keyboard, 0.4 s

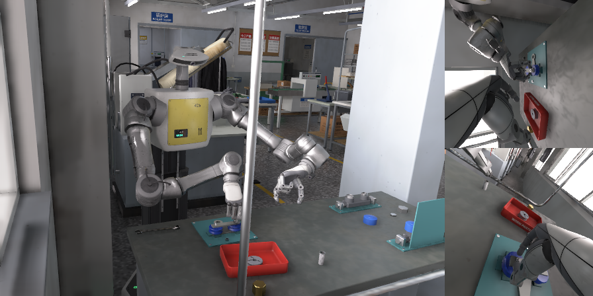R 80 631 1292, 0 100 0, 11 0 -99, 7, tips 17 34 122, 19 67 124, 7 47 73, -11 44 66. L 272 525 1270, -11 64 -76, 99 4 -10, 43, tips 12 -10 134, 16 -91 135, 7 -47 80, -11 -43 71. Camera 678, 1 25 97, 100 -4 0

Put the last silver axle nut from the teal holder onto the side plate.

R> d1 r2 x1 thumb 0 1 0 middle 0 -1 5 ring 0 0 3
